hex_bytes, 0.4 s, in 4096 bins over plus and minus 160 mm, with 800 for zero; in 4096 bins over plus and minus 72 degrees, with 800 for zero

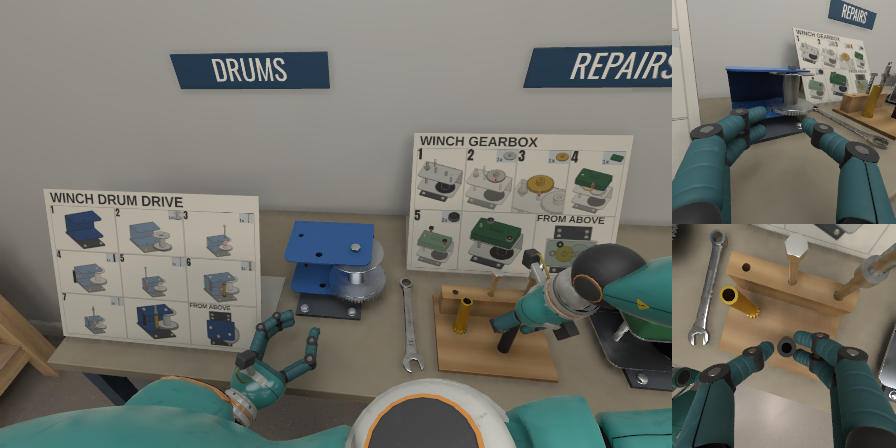R 268 553 361, -8 93 36, 98 0 22, 21, tips 0 -20 145, 12 19 147, -12 18 147. L -97 572 379, 53 0 85, 85 1 -53, 38, tips 0 28 145, 12 -27 147, -12 -27 147. Base. Camera 648, -4 66 75, 100 6 0

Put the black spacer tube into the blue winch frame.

800800800800800800FFF80083A8008007C98008007BE801800800800800800800B2A800800800800800800800800800800800800
